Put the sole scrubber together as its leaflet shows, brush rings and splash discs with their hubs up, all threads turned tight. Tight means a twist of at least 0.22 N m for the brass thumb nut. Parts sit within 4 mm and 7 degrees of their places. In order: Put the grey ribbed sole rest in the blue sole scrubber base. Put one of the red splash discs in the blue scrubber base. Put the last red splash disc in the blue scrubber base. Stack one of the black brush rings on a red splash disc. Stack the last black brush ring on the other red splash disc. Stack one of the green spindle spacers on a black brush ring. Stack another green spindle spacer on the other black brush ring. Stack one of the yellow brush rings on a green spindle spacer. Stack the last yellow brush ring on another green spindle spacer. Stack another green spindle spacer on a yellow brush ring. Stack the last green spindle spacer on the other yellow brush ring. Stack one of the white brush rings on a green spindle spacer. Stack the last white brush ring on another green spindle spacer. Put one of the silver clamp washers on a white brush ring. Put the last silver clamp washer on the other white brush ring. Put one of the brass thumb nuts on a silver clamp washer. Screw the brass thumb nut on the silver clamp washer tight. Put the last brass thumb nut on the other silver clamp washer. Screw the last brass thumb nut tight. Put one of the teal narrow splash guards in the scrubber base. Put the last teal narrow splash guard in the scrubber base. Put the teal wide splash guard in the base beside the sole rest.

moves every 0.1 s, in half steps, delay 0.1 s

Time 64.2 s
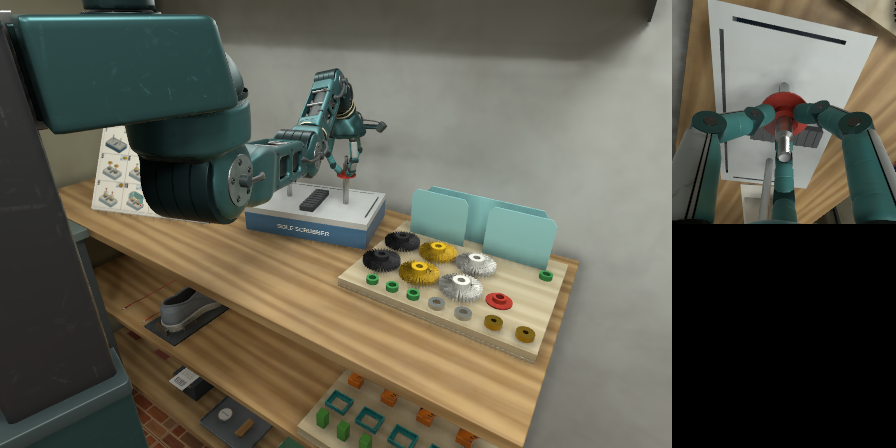C527 R512600521500600500437500422021t500481651i517510651m484509651e485566447

R500544500t500510496i486492493m513494494
R500520500t500503499i495497498m504498498
R500506500t500499500i501500500m499500500
Rt500499500i501501500
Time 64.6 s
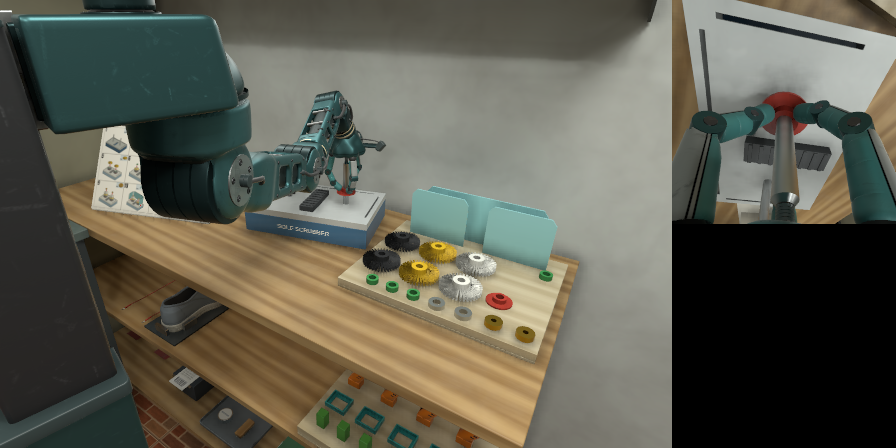C527 R512609521500600500437500422023t500480652i517510652m483510652e485569446

Rt500498500i501501500m499501500
Rt500498500i502501500m498501500
Rt500497500i503501500m497502500
hold
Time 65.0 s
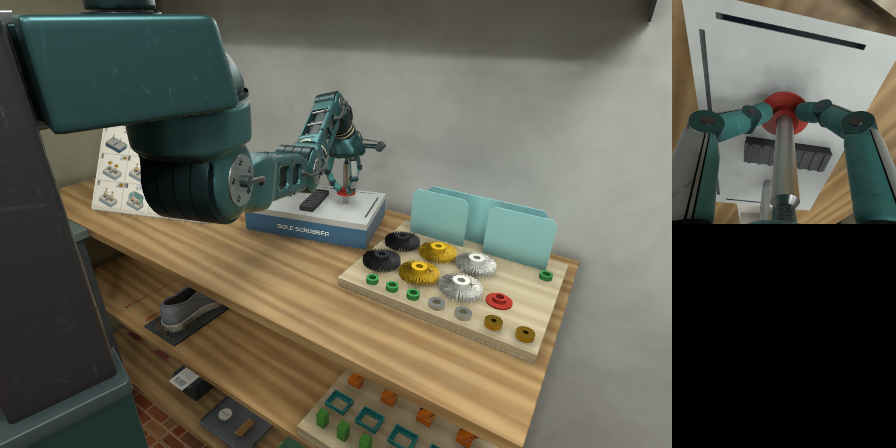C527 R512609521500600500437500422028t500478652i519511652m481511652e485569446

Rt500498500i502501500m497502500
Rt500498500i502501500
hold
Rt500498500
Rm499501501
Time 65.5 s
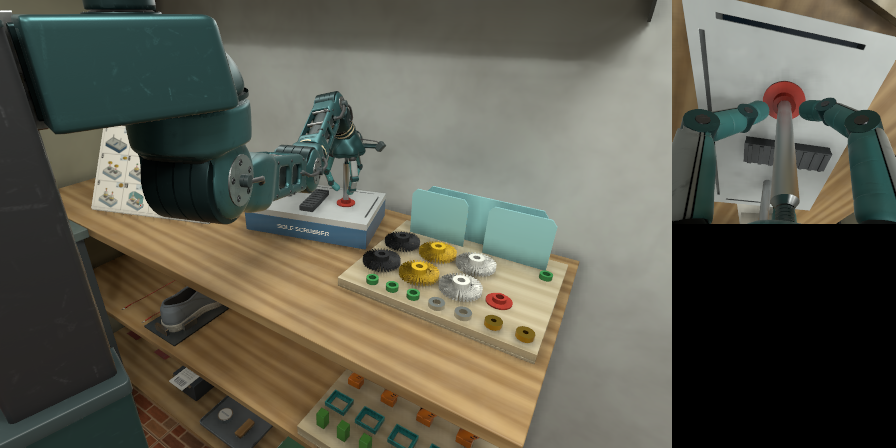C527 R512609521500600500437500422036t500474652i523513652m477513652e485569446

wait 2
R500476500
R500450500
R500424500
R500410498
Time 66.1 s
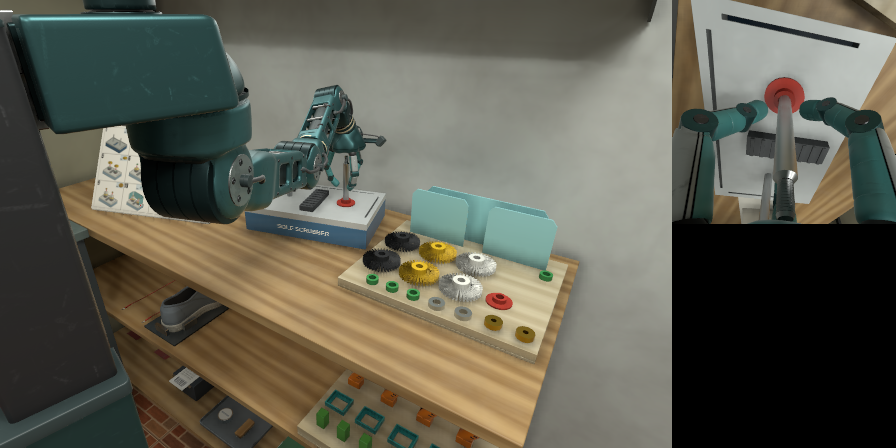C527 R512602521500600500437500422036t500473652i523513652m477513653e485564447

R500404500
R502412498
R513430487498502500500
R529454472500506500500
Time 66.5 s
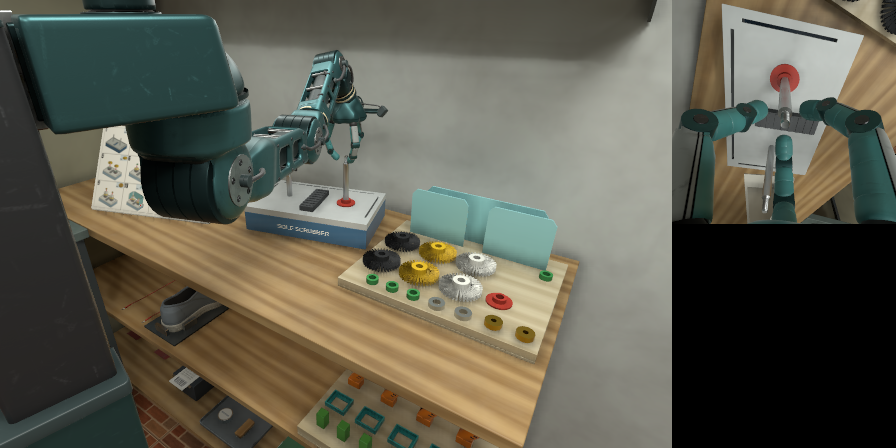C527 R513582521500600500437500422036t500473652i523513652m477513653e487552449

R550486456500512500500
R567514444498518502500
R576534440498518502500
R575546444500518500500
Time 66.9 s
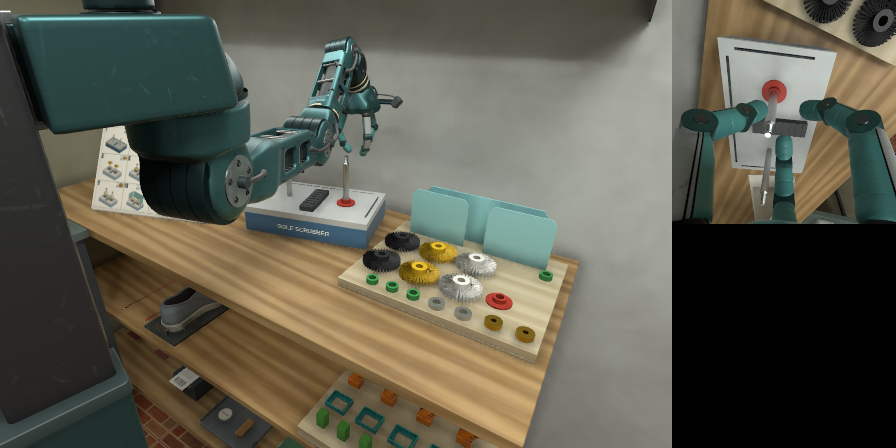C527 R525580511499600500430500429036t500473652i523513652m477513653e495560445

R573552448498518500500
R573552448498518500500
R573552446498520500500
R571550442500520500500
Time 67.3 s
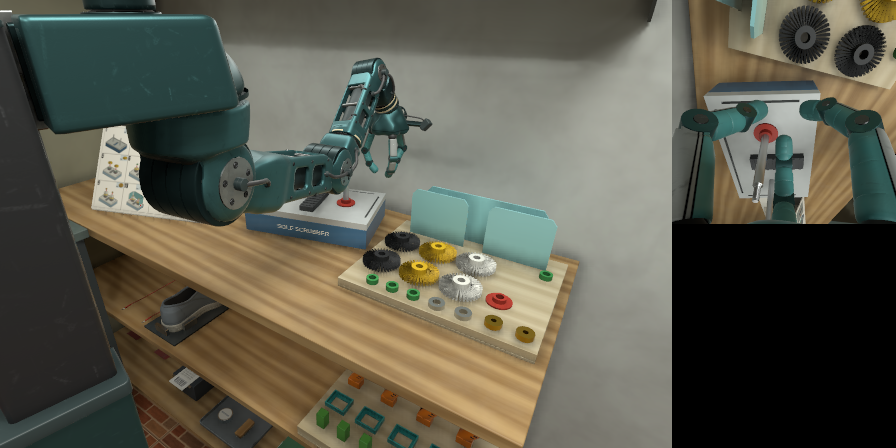C527 R541592499499600500420499439036t500473652i523513652m477513653e503571438

R570548440500518500500
R566546436498518500500
R561540427498520500500
R557536421500520500500
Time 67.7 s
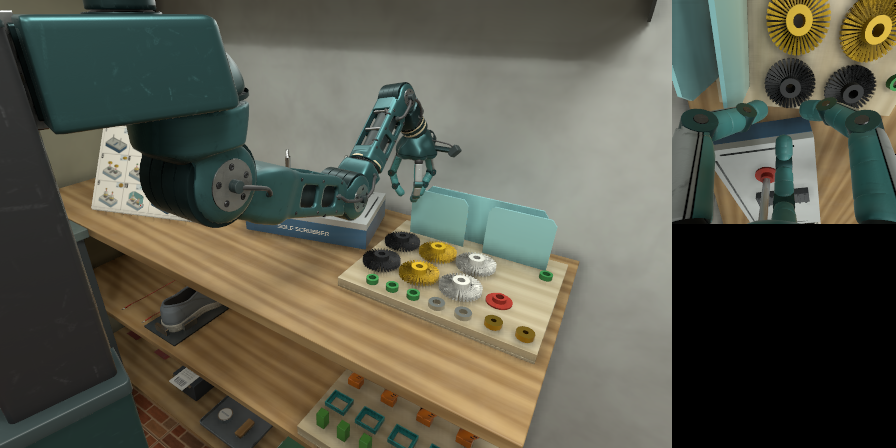C527 R556602485499600499412499452036t500473652i523513652m477513653e510581430

R553532418500518500500
R552528416500518498500
R550528414498520498500
R550528414498520500500
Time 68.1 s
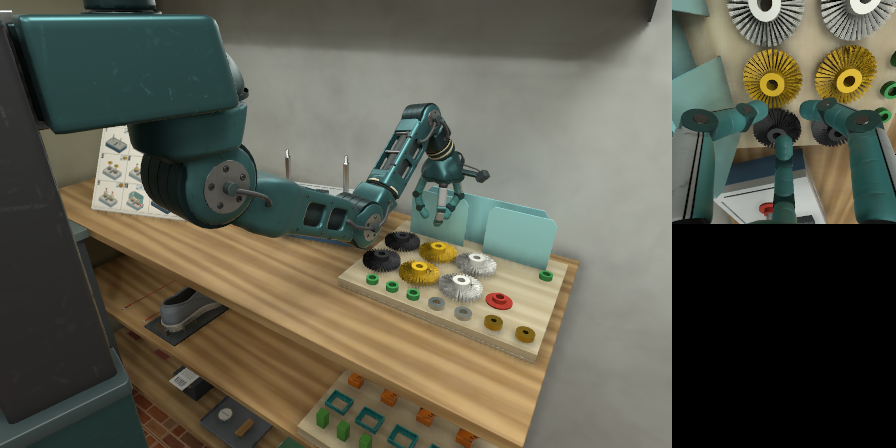C527 R567609466500600500406500465036t500473652i523513652m477513653e515589419

R552528414500520500500
R552528414500520500500
R550528414498520500500
R550526414498518498500
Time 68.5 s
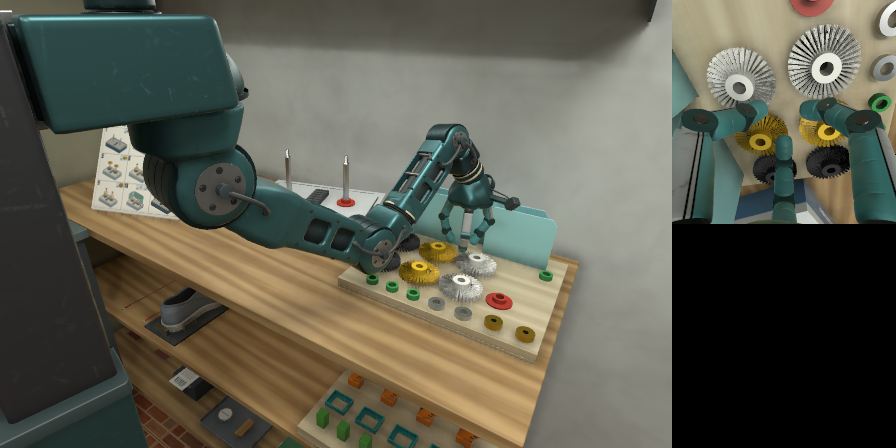C527 R579615447499600500402499480036t500473652i523513652m477513653e519595408

R548526416500518498500
R545524422500518500500
R536520439500514500500
R524514460500510498500
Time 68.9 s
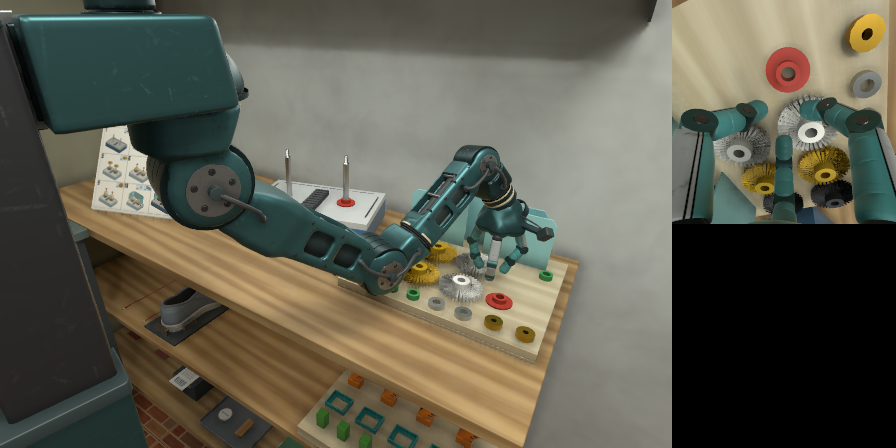C527 R589621429500600500400500494036t500473652i523513652m477513653e523597399

R512506481
hold
hold
hold
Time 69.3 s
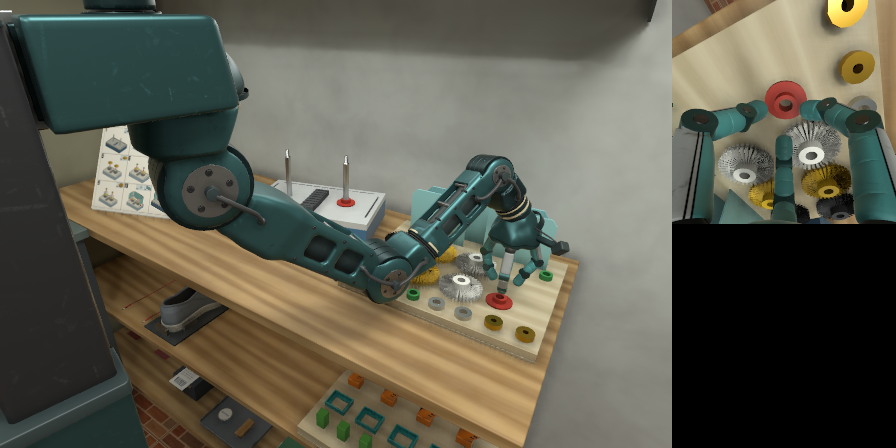C527 R591622425501600500400501497036t500473652i523513652m477513653e523598398

hold
R498516500
R496530500
R498536500500500502500
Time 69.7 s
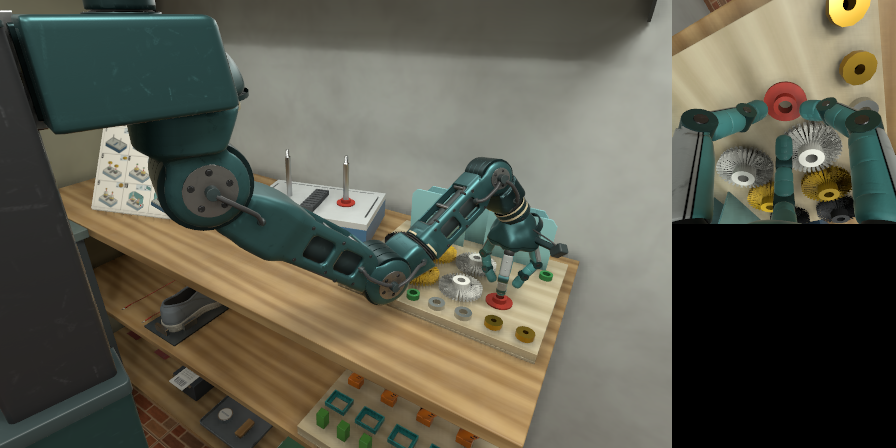C527 R590625425500600500400500497036t500473652i523513652m477513653e522600397

R500532500
R500528500
R498520500
R500510500
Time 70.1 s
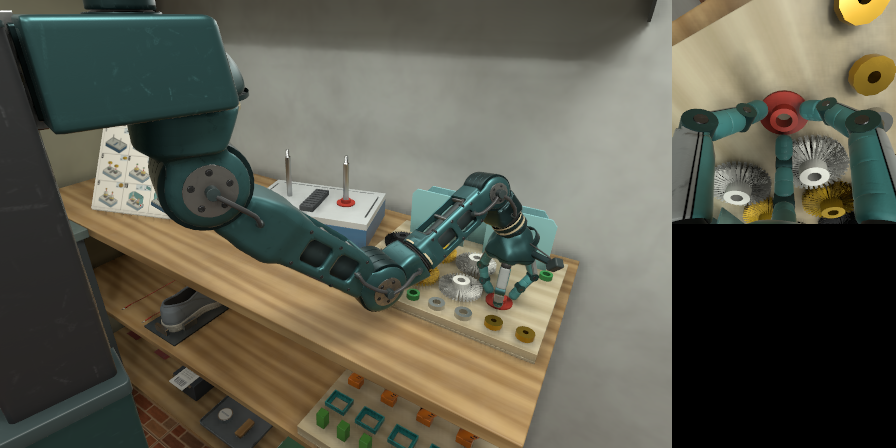C527 R590631425500600500400500497036t500473652i523513652m477513652e520601397

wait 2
Rt500501500i499499500m502499500
Rt500504500i497498500m504498500
hold
Rt500504500i497498500m504498500
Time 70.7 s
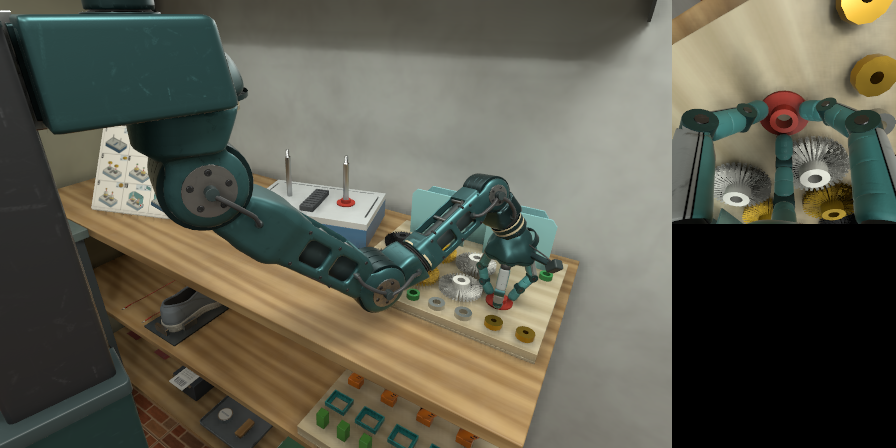C527 R590631425500600500400500497032t500475652i521512652m479512652e520601397

Rt500504500i497498500m504498500
Ri497498501
Rt500502499i496498498m504498498
Rt500510496i486492493m514492493
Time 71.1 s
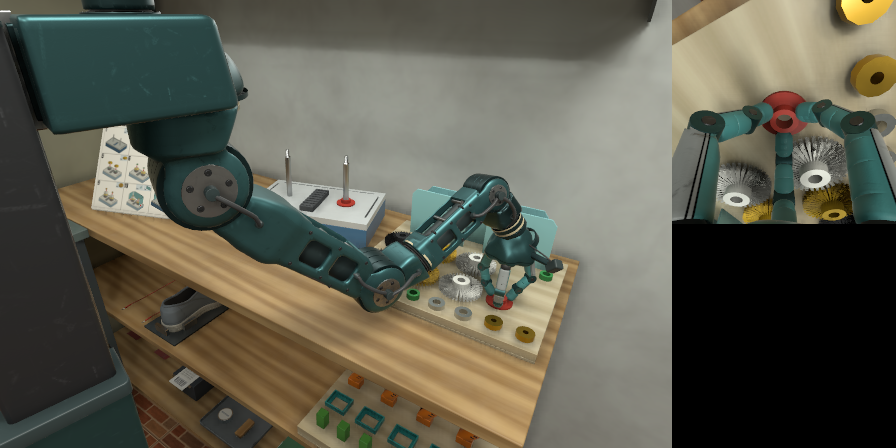C527 R590631425500600500400500497025t500479652i519511652m482510652e520601397

R500506500t500518491i477487486m523487486
hold
hold
R498482502t500515492m521488487
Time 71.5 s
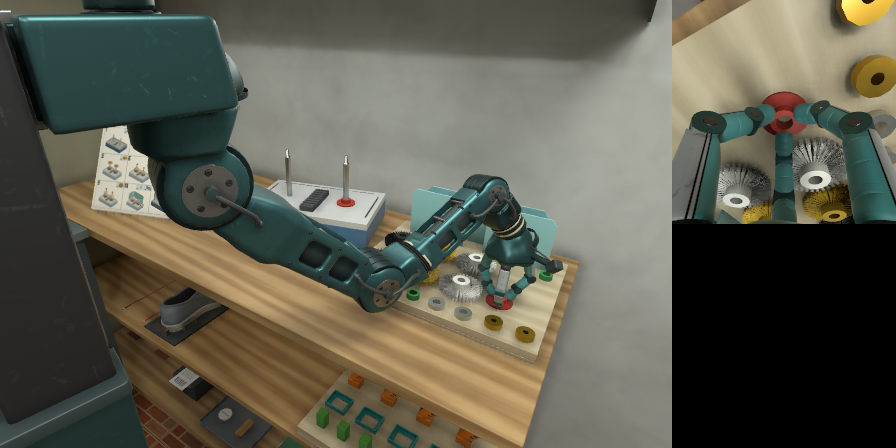C527 R591631425500600500400500497021t500481651i517510651m484509651e520602397

R495456506498498500500i480488488
R492430519500494500500t500515493m520488488
R485416533500490500500
R480410542500486500500
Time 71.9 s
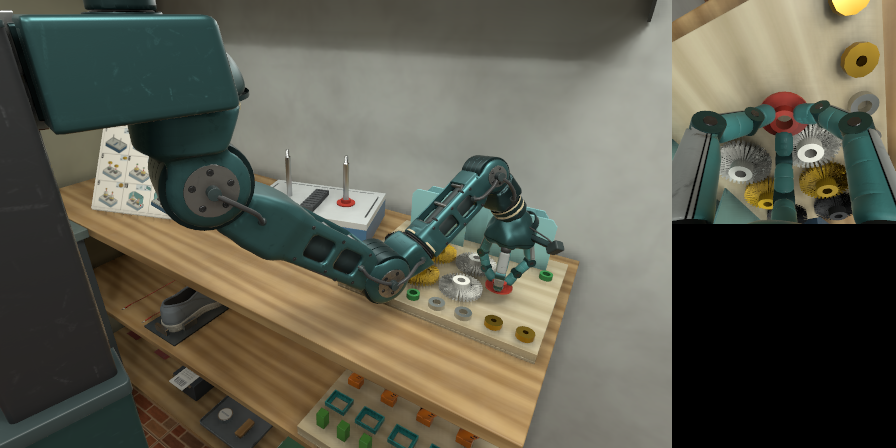C527 R589618429500600500400500493021t500481651i517510651m484509651e523596400

R478410546500484500500
R478412548500484500500t500514493
R478412548500484502500
R478416546500484502500
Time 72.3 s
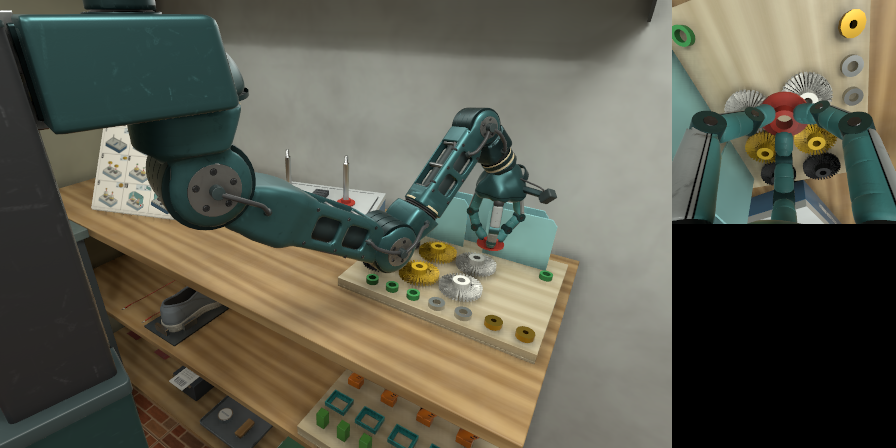C527 R584598440500600500402500480021t500481651i517510651m484509651e526585409

R478422542500486500500
R483438535500488500500
R490458523500492500500
R495480512
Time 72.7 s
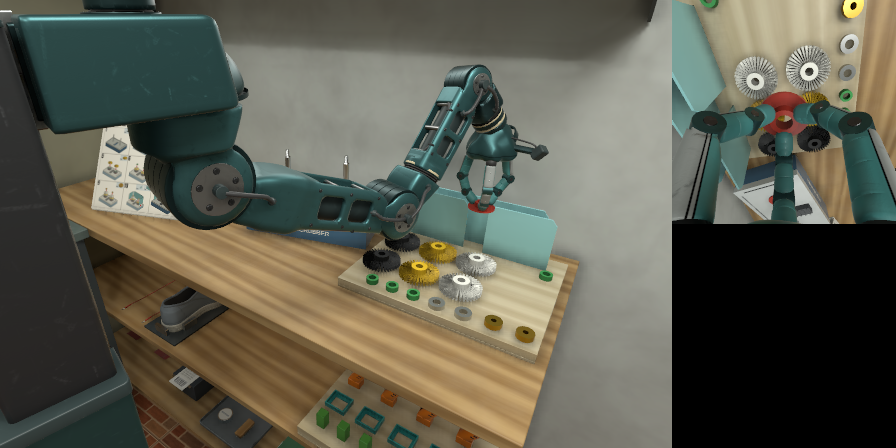C527 R580585447500600500404500472021t500481651i517510651m484509651e527575415

hold
hold
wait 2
B500500503
B500500510
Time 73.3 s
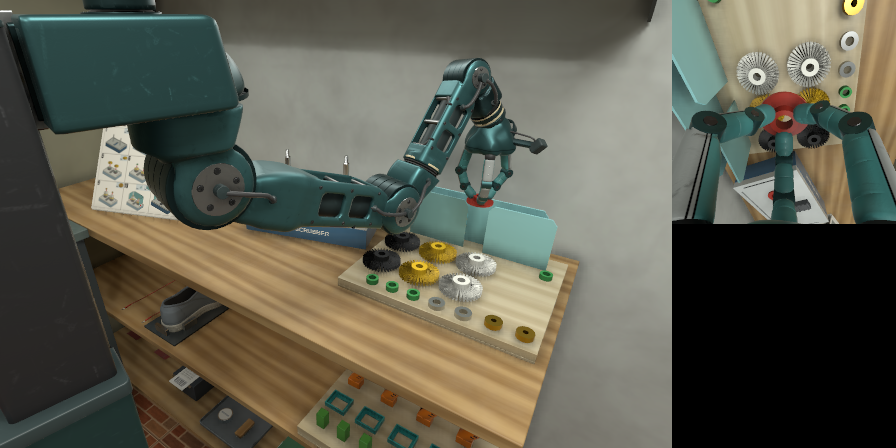C527 R580584448500600500404500472021t500481651i517510651m484509651e527575416

B500500522
R498500502 B500500534
B500500545
R497498504 B500500554
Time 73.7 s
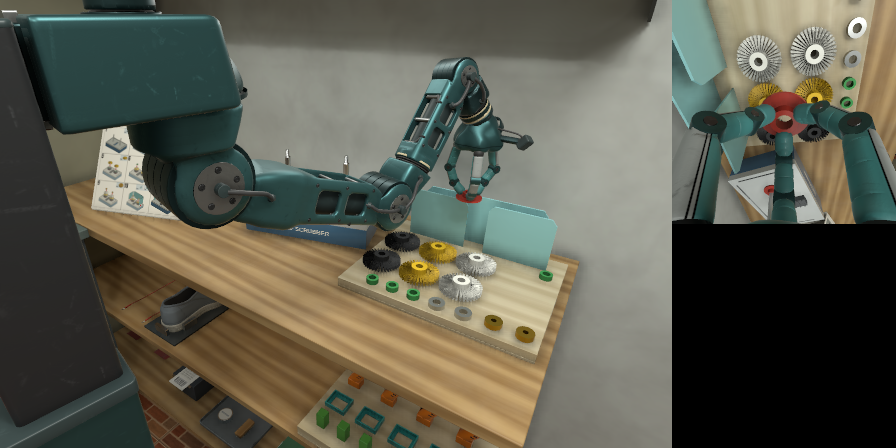C527 R572584458500600500407500464021t500481651i517510651m484509651e521575423

R498498502500498500500 B500500561
B500500567
R500500500 B500500572
B500500575
